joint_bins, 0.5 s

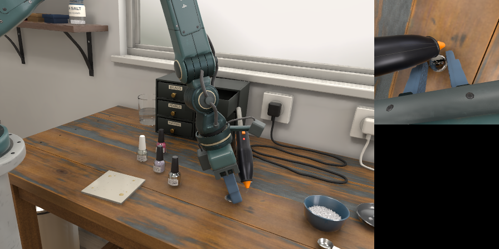R joints 40 49 119 7 -8 20, 337 -329 17, 19 -32 -93, -87 -50 0, 30. Camera -197 -491 368, 83 44 -35, 48 -88 4

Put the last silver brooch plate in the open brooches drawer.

127 123 132 128 130 128 0
